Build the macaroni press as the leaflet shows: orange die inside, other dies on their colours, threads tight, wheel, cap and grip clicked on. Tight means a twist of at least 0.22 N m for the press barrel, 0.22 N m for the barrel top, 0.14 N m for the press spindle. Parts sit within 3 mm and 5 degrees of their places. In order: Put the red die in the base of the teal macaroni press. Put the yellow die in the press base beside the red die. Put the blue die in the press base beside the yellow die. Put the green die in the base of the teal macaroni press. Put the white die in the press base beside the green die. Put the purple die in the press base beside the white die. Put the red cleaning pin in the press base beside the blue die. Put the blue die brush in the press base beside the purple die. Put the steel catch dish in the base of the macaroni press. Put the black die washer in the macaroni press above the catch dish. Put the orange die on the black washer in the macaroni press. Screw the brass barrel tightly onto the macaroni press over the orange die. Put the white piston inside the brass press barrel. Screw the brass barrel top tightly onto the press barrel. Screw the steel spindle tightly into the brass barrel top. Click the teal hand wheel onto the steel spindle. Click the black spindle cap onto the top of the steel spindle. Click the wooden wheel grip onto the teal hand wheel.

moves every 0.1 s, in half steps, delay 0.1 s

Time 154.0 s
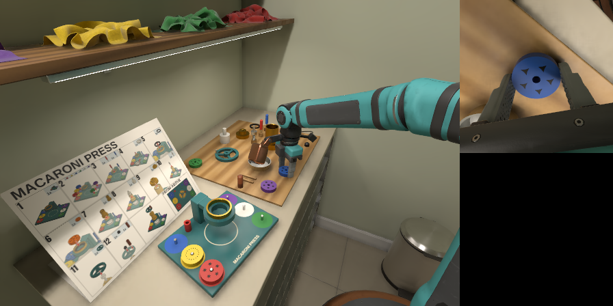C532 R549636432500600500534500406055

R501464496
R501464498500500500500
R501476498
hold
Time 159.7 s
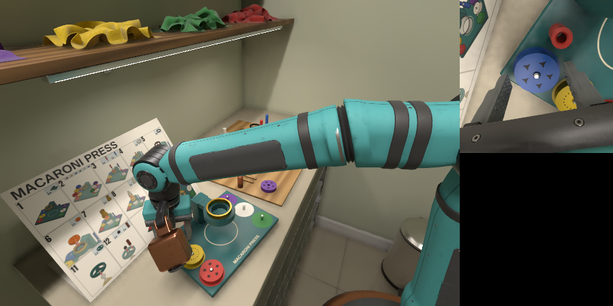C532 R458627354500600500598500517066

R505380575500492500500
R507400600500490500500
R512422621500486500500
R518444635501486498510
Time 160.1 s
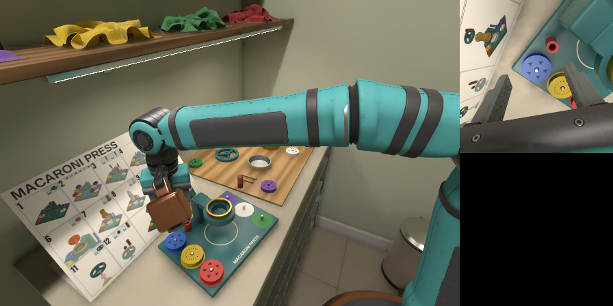C532 R459609366500600499598501522066

R526464642502484499500
R533478646502484499500
R542488644502482501500
R544496645502482501500
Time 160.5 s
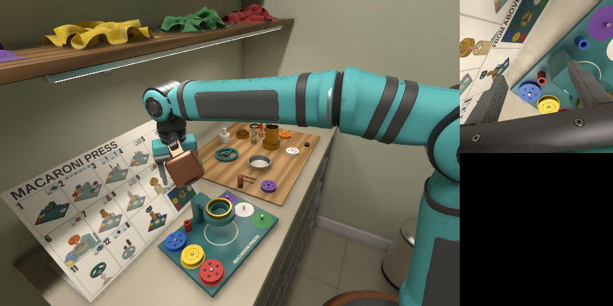C532 R462603388500600499595500530076

R544504645502484501500
R538510645502484499500
R527518646502484499500
R511530643502484499500
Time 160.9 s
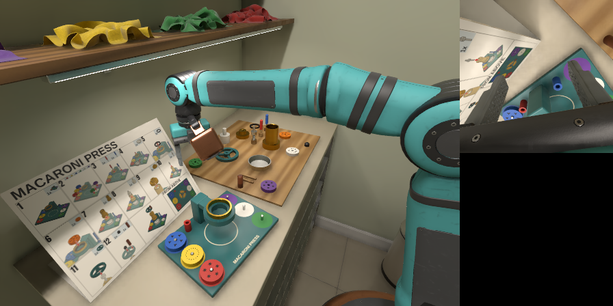C532 R469604411500600499592501539076

R493538642502486501500
R473550636502488501500
R459560628502490501500
R453574613502492499500
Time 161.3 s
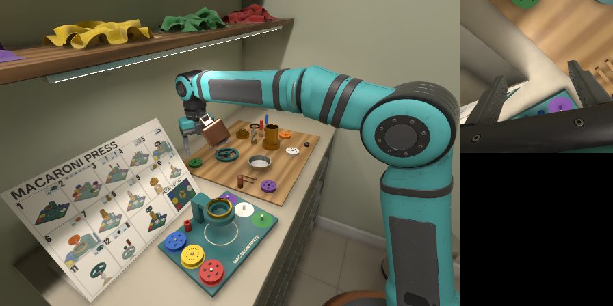C532 R467610434499600499588501547076

R453586594
R460588569502496499500
R473576542
R488554519
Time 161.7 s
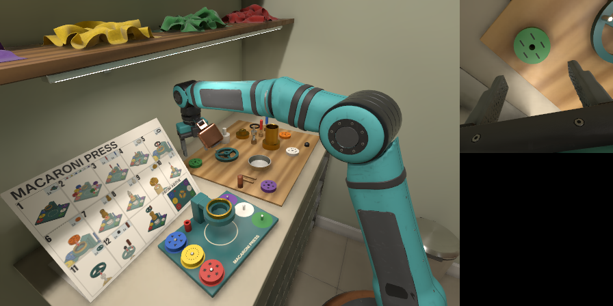C532 R460624450500600500587500550076

R496528505
hold
R501500498499500502500
hold
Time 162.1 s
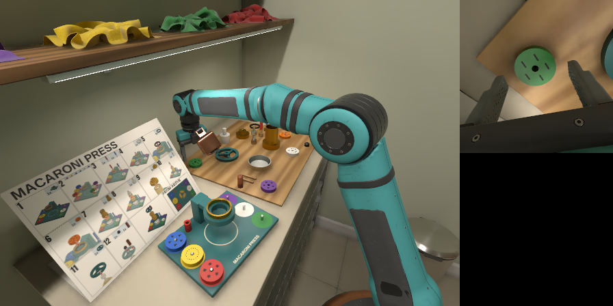C532 R459629451500600500587500550076

hold
R501496498500500500500
R501498498
R501512498
R501528498
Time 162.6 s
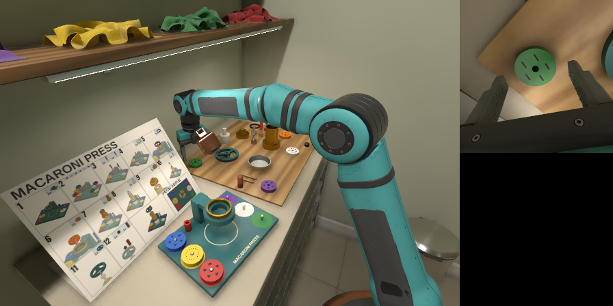C532 R459629451500600500587500550076

R501536498
R501534498
R501524496
hold
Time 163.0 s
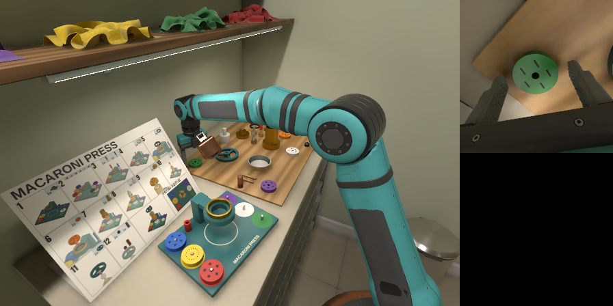C532 R459635451500600500587500550076

R501504498
hold
R501498498500500500460
R501498498500500500460
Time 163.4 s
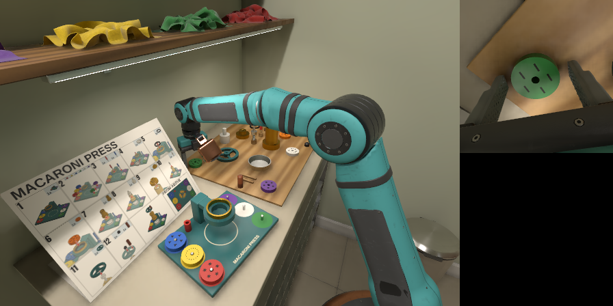C532 R459636451500600500587500550076

R501496498500500500460
R501496498500500500460
R501494498500500500490
R501484496500500500490
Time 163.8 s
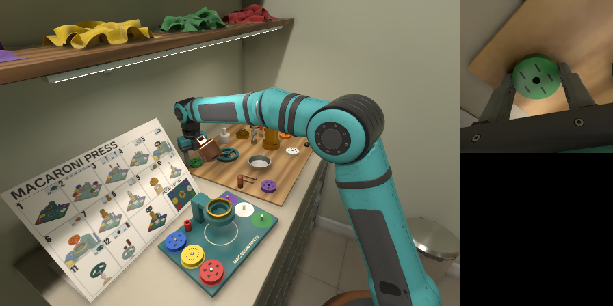C532 R459636451500600499587500550054

R501472496500500500490
R501464498
R501464498
R501474498
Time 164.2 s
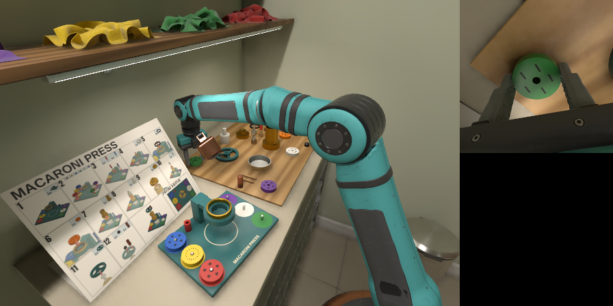C532 R459633451500600499587500550054

hold
hold
R501494498
hold
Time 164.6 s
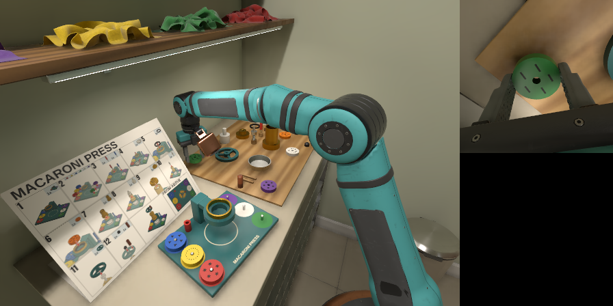C532 R459630451500600499587500550054

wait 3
R499496496
hold
hold
R501496496
hold
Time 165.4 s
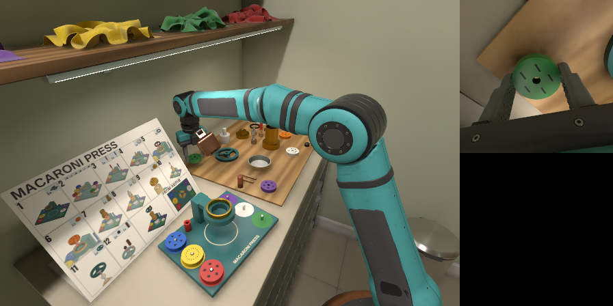C532 R459630451500600499587500550054

hold
R510478486502502501500
R524460470502506501500
R546448439502514501500
R567450411500520500500
R581460393500524500500
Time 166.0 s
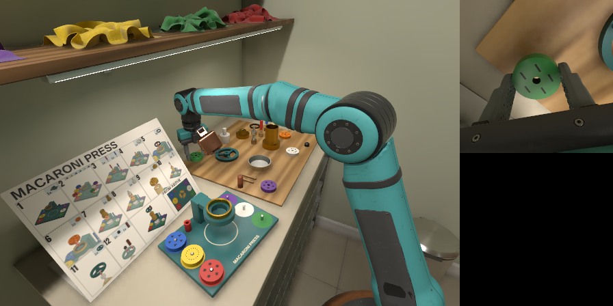C532 R463625446500600500589500546054

R589470385498524499500
R592478382498524499500
R593484380498526499500
R593486380498526499500
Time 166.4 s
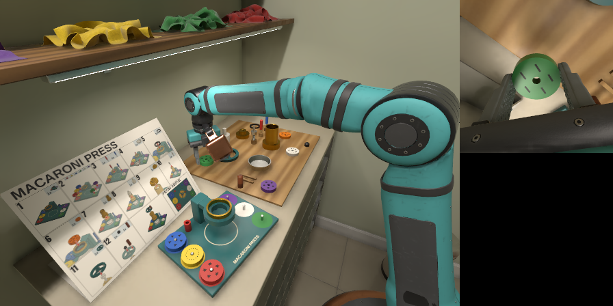C532 R475621430500600500594500535054

R593486380500526500500
R593488380498526499500
R593490378498526499500
R593492378498526499500
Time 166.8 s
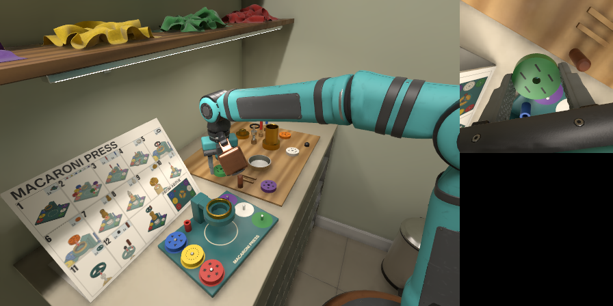C532 R490619411499600500598500521054

R595496380498528499500
R595498380500526500500
R592504382500526500500
R586512390500524500500
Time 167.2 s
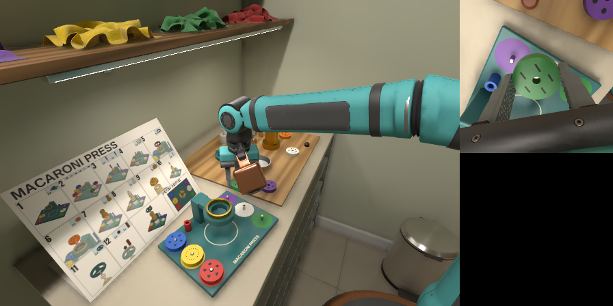C532 R507619389499600500600501504054

R575522404498522499500
R554540431498516499500
R534554458
R517558480
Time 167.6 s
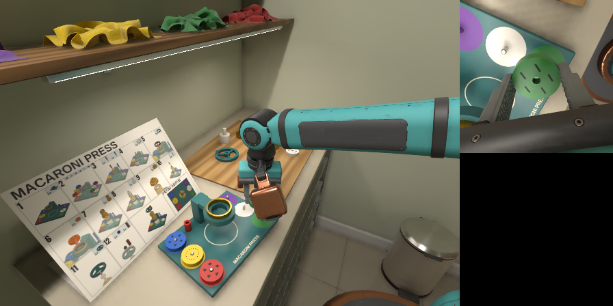C532 R518623374499600500600501492054

R507554492
R503544497
R501536498
R501524498
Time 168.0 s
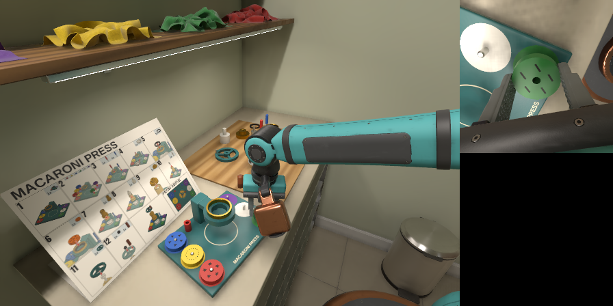C532 R519632373500600500600500491054

hold
hold
R502500499
hold
hold
